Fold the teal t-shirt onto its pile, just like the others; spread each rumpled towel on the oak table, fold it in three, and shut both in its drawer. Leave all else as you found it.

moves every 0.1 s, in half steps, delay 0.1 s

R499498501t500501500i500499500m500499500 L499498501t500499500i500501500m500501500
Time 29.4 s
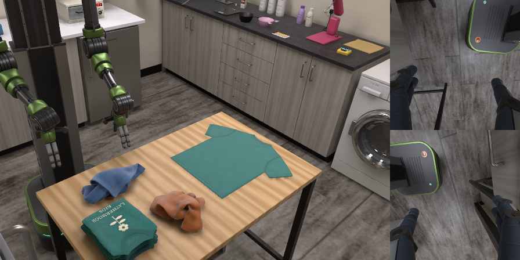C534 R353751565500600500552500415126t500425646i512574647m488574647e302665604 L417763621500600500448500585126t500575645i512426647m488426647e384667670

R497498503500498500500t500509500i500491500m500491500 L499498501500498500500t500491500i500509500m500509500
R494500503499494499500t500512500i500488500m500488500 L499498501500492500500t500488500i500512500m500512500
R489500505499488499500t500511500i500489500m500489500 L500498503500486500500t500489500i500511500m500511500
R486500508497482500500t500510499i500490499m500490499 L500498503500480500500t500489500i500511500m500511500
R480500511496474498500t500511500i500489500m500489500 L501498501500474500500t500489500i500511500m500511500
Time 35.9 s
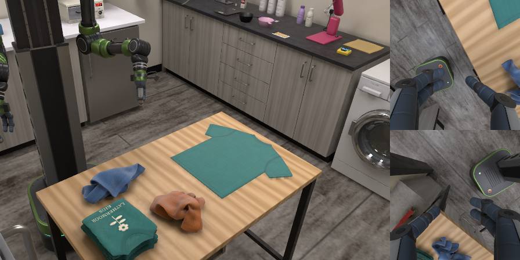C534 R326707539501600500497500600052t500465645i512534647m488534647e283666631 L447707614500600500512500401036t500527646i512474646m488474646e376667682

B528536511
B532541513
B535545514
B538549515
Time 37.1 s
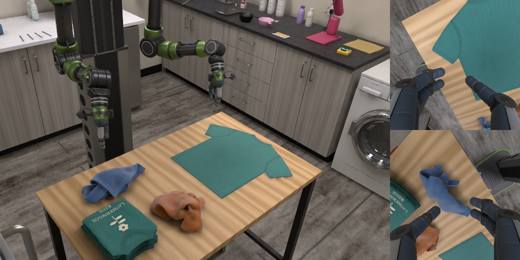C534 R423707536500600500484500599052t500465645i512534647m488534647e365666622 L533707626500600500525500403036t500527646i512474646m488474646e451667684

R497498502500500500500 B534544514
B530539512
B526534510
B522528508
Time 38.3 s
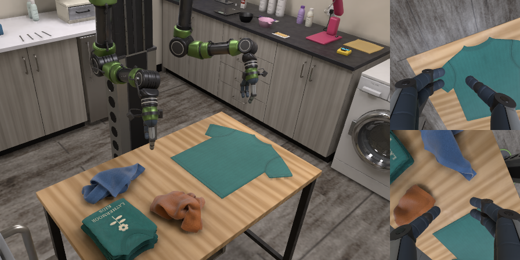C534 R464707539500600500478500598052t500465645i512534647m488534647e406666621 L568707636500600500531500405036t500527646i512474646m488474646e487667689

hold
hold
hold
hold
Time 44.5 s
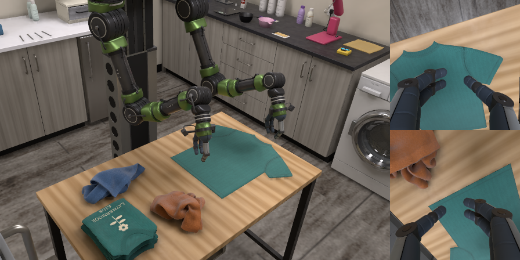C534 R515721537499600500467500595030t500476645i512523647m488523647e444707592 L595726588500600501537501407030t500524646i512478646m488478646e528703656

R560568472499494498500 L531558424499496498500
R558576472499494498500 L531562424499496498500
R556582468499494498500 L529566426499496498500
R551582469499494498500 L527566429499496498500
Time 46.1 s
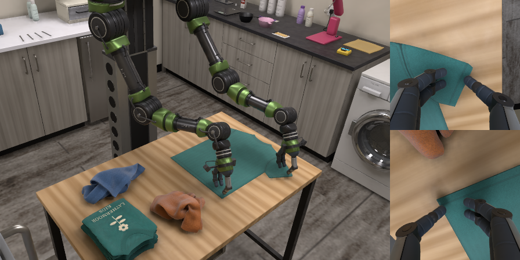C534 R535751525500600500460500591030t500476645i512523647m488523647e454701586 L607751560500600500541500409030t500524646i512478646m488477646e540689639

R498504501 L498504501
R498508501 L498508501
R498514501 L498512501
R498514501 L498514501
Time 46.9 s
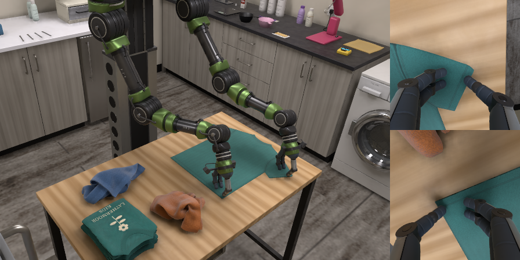C534 R536754525500600500460500591030t500476645i512523647m488523647e454701586 L607754560500600500541500409030t500524645i512477646m488477646e540688638

R498504501
hold
R498506501 Li500499501m500499501
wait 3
Rt500505500i500496500m500495500 L498506504t500495500i500505500m500505500
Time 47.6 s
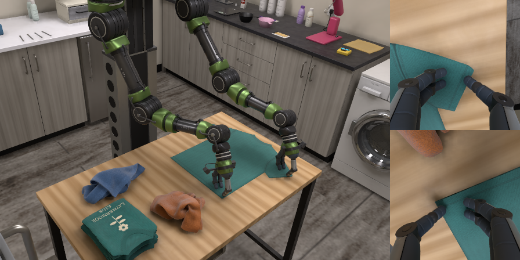C534 R536754525500600500460500591030t500476645i512523646m488523646e454701586 L607754560501600500541500409030t500524645i512477647m488477647e540688638

R498504504 L496506505
R496504505 L495506508i500505500m500505500
R495504508t500505500i500496500m500495500 L494506509t500495500i500505500m500505500
R495504508t500505500i500496500m500496500 L495506510t500495500i500505500m500505500
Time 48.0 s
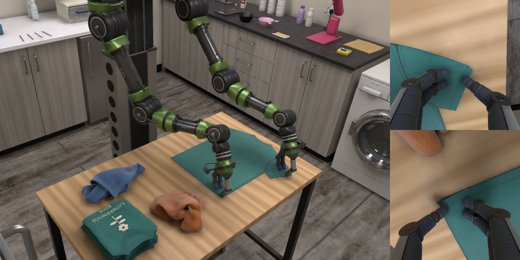C534 R535754525500600500460500591022t500480645i512520646m488519646e454701586 L607754560500600500541500409022t500520645i512481647m488481647e540688638

R495506508i500496500m500496500 L495506510i500505500m500505500
R495506508t500505500i500496500m500496500 L495506510t500495500i500505500m500505500
R494504506t500505500i500496500m500496500 Lt500495500i500505500m500505500
R494504506t500505500m500496500 L495506508i500505500m500505500
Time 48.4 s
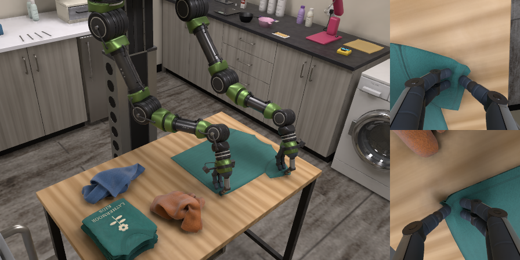C534 R535754526500600500459500591013t500485645i512516646m488515646e454702587 L606754561501600500541500409012t500515645i512486647m488486647e539690640

R495506508t500505500i500496500m500496500 L495506508t500495500i500505500m500505500
R495506508t500505500m500496500 L495506508t500495500i500505500m500505500
Rt500505500i500496500m500496500 L495506508i500505500m500505500
Rt500505500m500496500 Lt500495500i500506500m500505500
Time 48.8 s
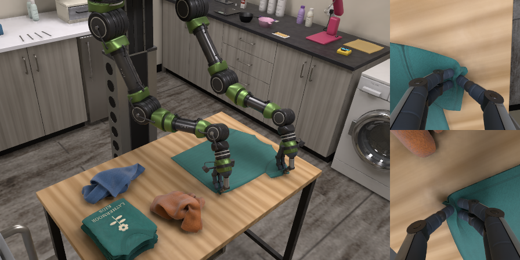C534 R535754527500600500459500591004t500491645i512512646m488511646e453702587 L606754562501600500541500409002t500510645i512490647m488491647e539690640

Rt500505500i500497501m500496501 Lt500495500i500506500m500505500
Rt500505500i500496500m500496500 Lt500497500i500506500m500506500
Rt500505500i500496500m500495500 Lt500500499i500502499m500506499
Rt500503500i500495500m500494500 Lt500492497i500507497m500506497
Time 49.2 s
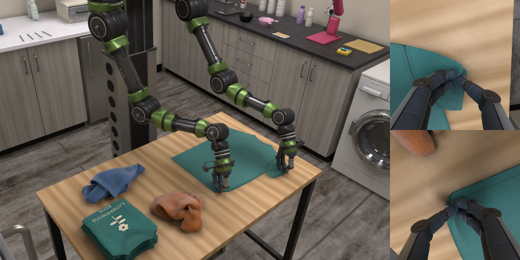C534 R535753528500600500459500591000t500494646i512509647m488509647e453702588 L606753563501600500541500409000t500509646i512493648m488494648e539691641

Rt500501499i500495500 Lt500480490i500516492m500515492
Ri500494500m500498499 Lt500469482i500524487m500522487
Ri500493499 Lt500468478i500527484m500525485
R497508499t500508496i500494497m500494497 Lt500469479i500526485
Rt500520490i500486493m500484493
Rt500529481i500478487m500476487
Rt500532478i500474485m500474485 L498502501
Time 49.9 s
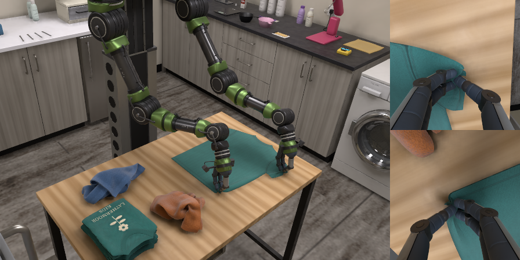C534 R535754528500600500460500591000t500494646i512507647m488506647e453702587 L606754563500600500541500409000t500506645i512495647m488496646e539691641

R496502500499502498500 L498496504497500499500
R496498500495500496500i500475486m500475486 L498486504495500496500
R495494503493500493500 L494474506492500495500
R493490504490500492500 L492464510491500494500m500524486
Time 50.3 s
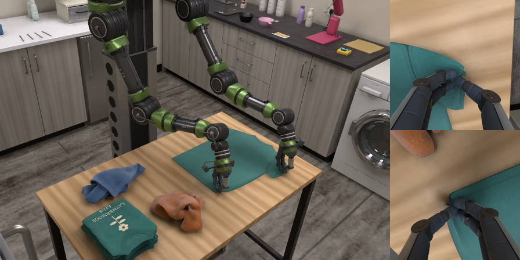C534 R535754528501600499460501592000t500495645i512507646m488505646e452702588 L606753563501600499541499409000t500506645i512495647m488496646e538692641

R491486505490500492500 L488460512490498492500
R493484507490500492500 L486458516489498490500
R493482507489500490500 L483458518489500490500
R493484507489500490500 L480460522490500492500
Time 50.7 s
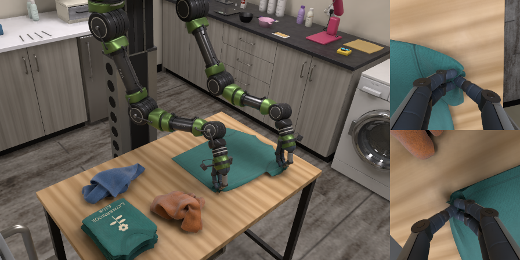C534 R534752528505600494460507591000t500496645i512507646m488504646e449704590 L605748564505600494542493409000t500506645i512495647m488496646e534696645

R492486510489500490500 L478460525490500492500
R492486510490500492500t500530479 L475464527490500492500
R490486511490500492500 L472464531489500490500
R490486511489500490500 L469466533489500490500
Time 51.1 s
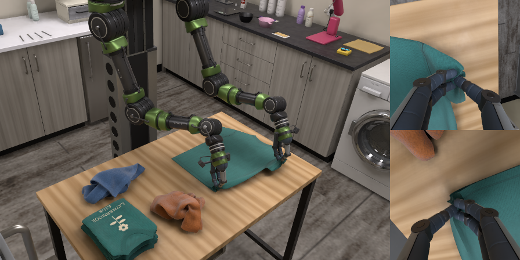C534 R533750529510599489460514591000t500496645i512507646m488504646e445706593 L602742567510599489541486410000t500506645i512495647m488496646e529700651

R487486510489500490500 L466468537492500491500
R487488513489500490500 L465472538492500491500
R487488513490500492500 L463474539490500492500
R487490513490500492500 L461478540490500492500
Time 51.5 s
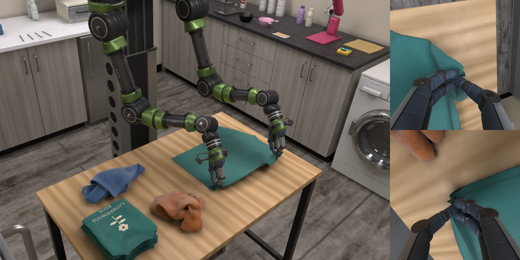C534 R532748530515597483461522590000t500496645i512507646m488504646e441708596 L597737573515597483540479411000t500506645i512495647m488496646e522705658

R487492513490500492500 L462480542490500492500
R488492512492500491500 L466486540490500492500
R490494511493500493500 L471488532493500493500
R491496508494500494500 L477492524
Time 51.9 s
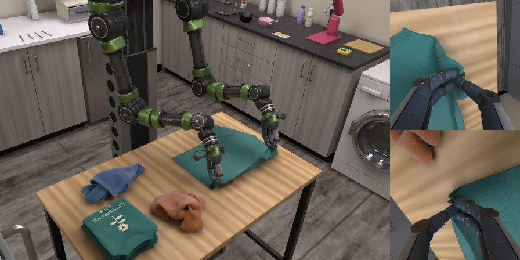C534 R530746532519596478463528588000t500496645i512507646m488504646e436710599 L591733579519596478539472412000t500506645i512495647m488496646e515709665

hold
hold
hold
hold
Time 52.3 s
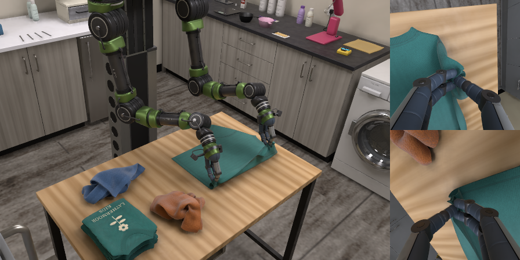C534 R529746533522595476463531588000t500496645i512507646m488504646e434710600 L589732581521595476538470413000t500506645i512495647m488496646e512710669

hold
R498494504 L494496509496500498500
R497490507499500498500 L488492515495502496500
R495488510495500496500 L480492524494502494500
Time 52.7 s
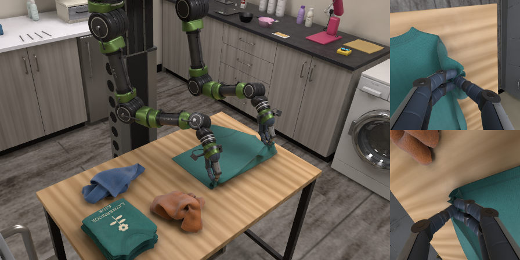C534 R529746533522595476463531588000t500496645i512507646m488504646e434710600 L589732582522595476538469413000t500506645i512495647m488496646e512710669

R491492512494500494500 L471492530493500493500
R490494514490500492500 L465496538492500491500
R488496515490500492500 L461498540490500492500
R486498516490500492500 L459502544490500492500
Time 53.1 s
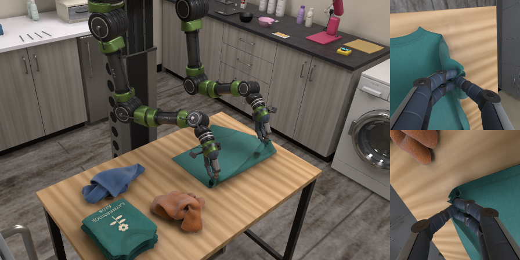C534 R528744535525593472464535587000t500496645i512507646m488504646e431711602 L584731586525593472537464414000t500506645i512495647m488496646e506711675

R485500514490500492500 L459506544490500492500
R485502514489500490500 L461508543490500492500
R488502515489498490500 L461510543489500490500
R488504515489500490500 L462514542489500490500
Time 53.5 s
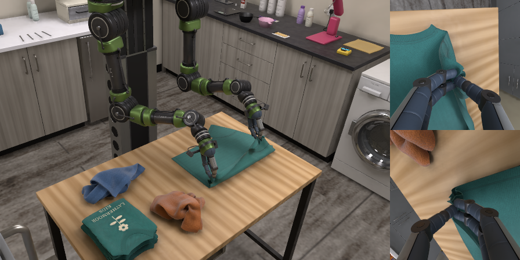C534 R526744537529590467466542584000t500496645i512507646m488504646e427712604 L578732593529590467535458416000t500506645i512495647m488496646e498712683

R488504512489500490500 L464518541489500490500
R488506512490500492500 L468520539490500492500
R490506511490500492500 L468524536490500492500
R490508511490500492500 L470526535490500492500
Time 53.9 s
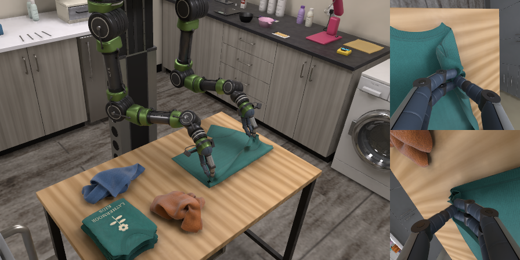C534 R525745539533586462468548582000t500496645i512507646m488504646e422712607 L573735599534586462533451419000t500506645i512495647m488496646e488712692

R490508511489500490500 L471528532490500492500
R490510511489500490500 L473530528489500490500
R489512509489500490500 L475532525489500490500
R493512507490500492500 L479534523489500490500
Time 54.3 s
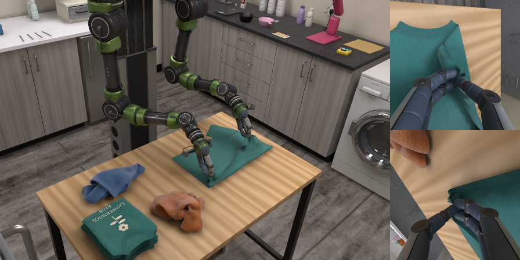C534 R524747540537582458471554579000t500496645i512507646m488504646e418712608 L569740604538582457530445422000t500506645i512495647m488496646e481710699

R493512507490500492500 L482536520490500492500
R494512506492500491500 L486536516492500491500
R494512506492498491500 L490534514492500491500
R496510505493498493500 L492532510493500493500
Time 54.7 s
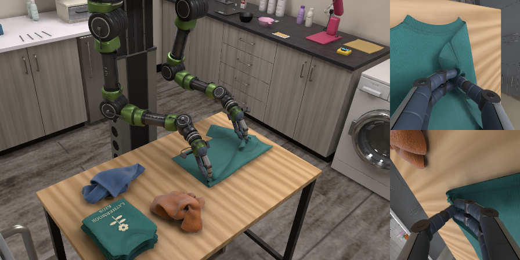C534 R523749541541578454473559576000t500496645i512507646m488504646e415712610 L566745606541578453527440425000t500506645i512495647m488496646e475708704

R498510504491500494500 L494528509493500493500
R497508502 L497524507494498494500
R498506501495500496500 L499518506495498496500
L498510504
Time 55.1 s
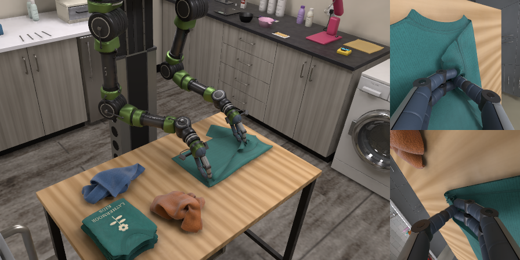C534 R523750541544575451475563574000t500496645i512507646m488504646e413712610 L566750607544575450525436427000t500506644i512495647m488496646e474707705

hold
L498502501
hold
hold
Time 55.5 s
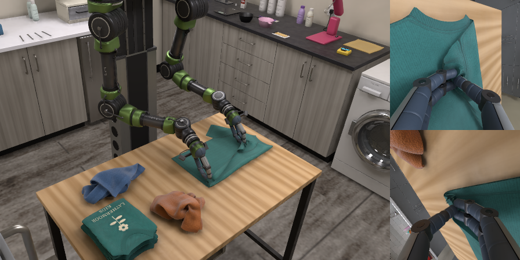C534 R523750541545574450475564573000t500496645i512507646m488504646e412712610 L566751608545574450525436428000t500506644i512495647m488496646e473707706

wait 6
L500494500
L501490497
L502484496
L505480492
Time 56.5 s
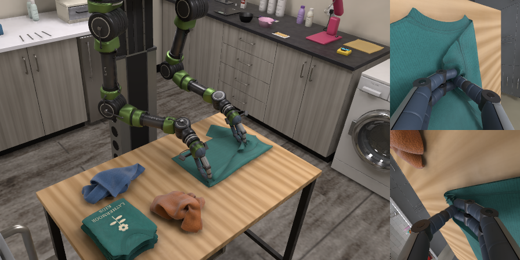C534 R523750541545574450475564573000t500496645i512507646m488504646e412712610 L566750607545574450525436428000t500506644i512495647m488496646e473707706

L506476491
L510472489
L512470485
L515468482
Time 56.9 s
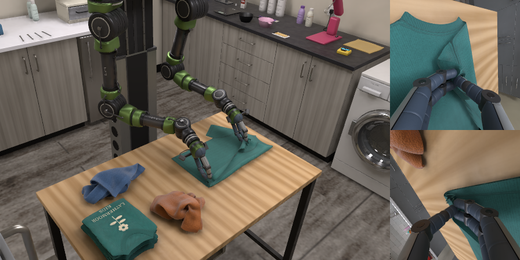C534 R523750541545574450475564573000t500496645i512507646m488504646e412712610 L567746606545574450525436428000t500506644i512495647m488496646e474707705

L519468477
L522468475
L526470470
L528472466
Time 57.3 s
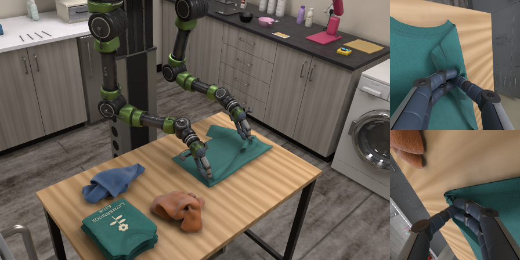C534 R523750541544574450475564573000t500496645i512507646m488504646e412712610 L570742602545574450525436428000t500506644i512495647m488496646e478709702

L530476465
L530480465
L528484469
L524488471
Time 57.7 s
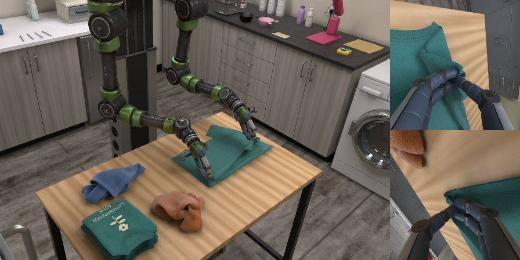C534 R523750541544574450475564573000t500496645i512507646m488504646e412712610 L575738596545574450525436428000t500506644i512495647m488496646e483710697

L520494476
L514500484
L506508494
L498516504
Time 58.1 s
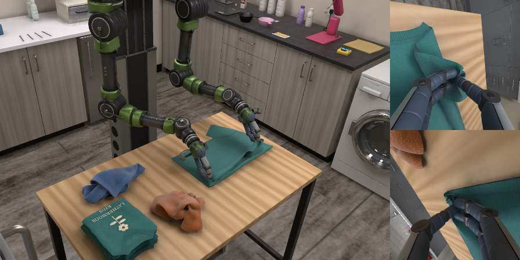C534 R523750541544574450475564573000t500496645i512507646m488504646e412712610 L579738593545574450525436428000t500506644i512495647m488496646e487711694

L488522512
L483528518
L479530523
L478532525
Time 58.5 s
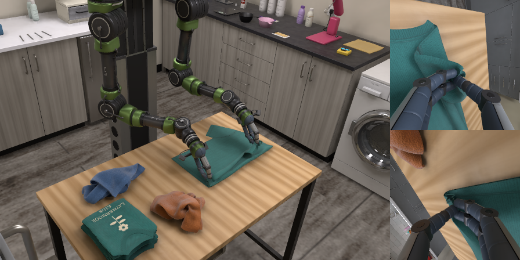C534 R523750541545574450476564573000t500496645i512507646m488504646e412712610 L577741594545574450525436428000t500506644i512495647m488496646e486711695

L478530525
L478530525
L479524523
L480522522
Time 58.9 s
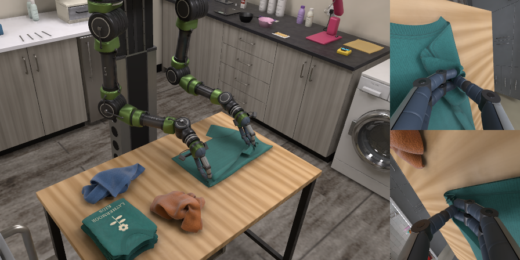C534 R523750541545574450475564573000t500496645i512507646m488504646e412712610 L574746598545574450525436428000t500506644i512495647m488496646e483710698

L483520518
L486516516
L488514512
L492510510
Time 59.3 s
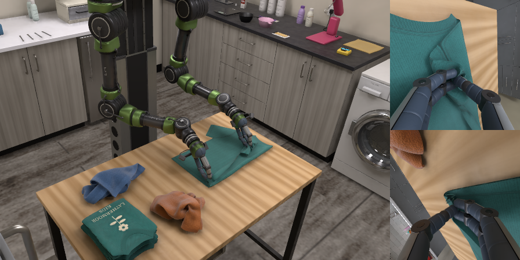C534 R523750541544574450475564573000t500496645i512507646m488504646e412712610 L572750601545574450525436428000t500506644i512495647m488496646e480710700

hold
hold
L497500502
hold
hold
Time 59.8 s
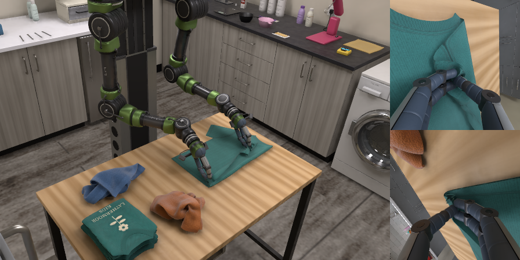C534 R523750541544574450475564573000t500496645i512507646m488504646e412712610 L571751602545574450525436428000t500506644i512495647m488496646e479709701

L498498501
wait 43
L498494501501500502500
L498486501504502502500
L499478498506502506500
L501470497509500506500
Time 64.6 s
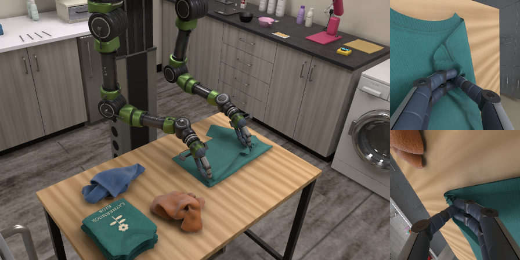C534 R523750541544574450475564573000t500496645i512507646m488504646e412712610 L571750602544575450525436427000t500506644i512495647m488496646e479709701

L502464496511500510500
L503460498512500512500
L505458497513500513500
L507458496515498512500
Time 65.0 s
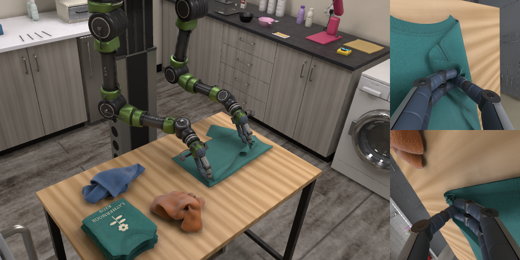C534 R523750541544574450476564573000t500496645i512507646m488504646e412712610 L571745601540579454528441424000t500506644i512495647m488496646e481710699

L509458492515498512500
L511460491515498512500
L515460486512500512500
L516462483511500510500
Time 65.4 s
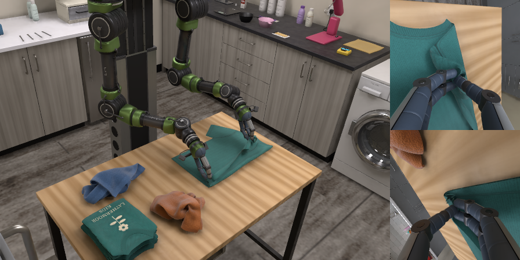C534 R523750541544574450475564573000t500496645i512507646m488504646e412712610 L572739600535585460532449420000t500506644i512495647m488496646e485711695

L520464478510500508500
L522468475510500508500
L524472471509500506500
L528478469509500506500
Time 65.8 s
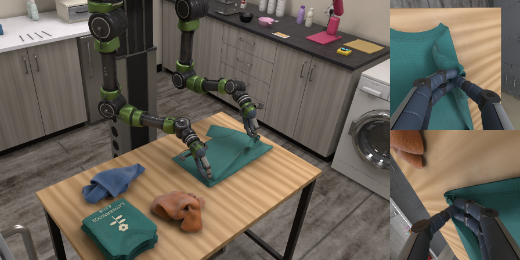C534 R523750541544574450476564573000t500496645i512507646m488504646e412712610 L575734597531589465534456417000t500506645i512495647m488496646e492712689

L530482465507500507500
L532486461507500507500
L536494459507500507500
L538500455509500506500
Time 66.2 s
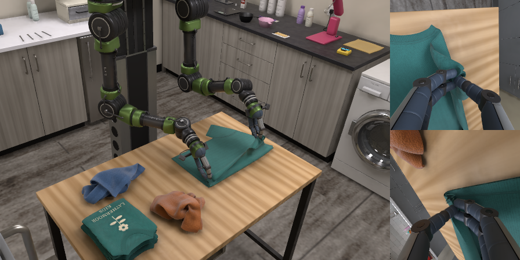C534 R523750541544574450476564573000t500496645i512507646m488504646e412712610 L580731591527591469536461415000t500506645i512495647m488496646e500712681

L540508454509500506500
L540512454506500506500
L538518455506500506500
L538520455506500506500
